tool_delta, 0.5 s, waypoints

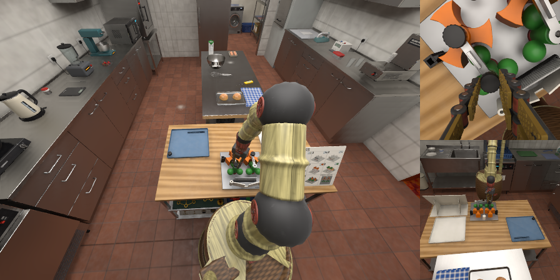R 178 827 465, 0 100 0, 84 0 -54, 29. Base. Camera 1792, 0 78 63, 100 0 0

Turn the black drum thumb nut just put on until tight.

R499500501500500611471 B500500500
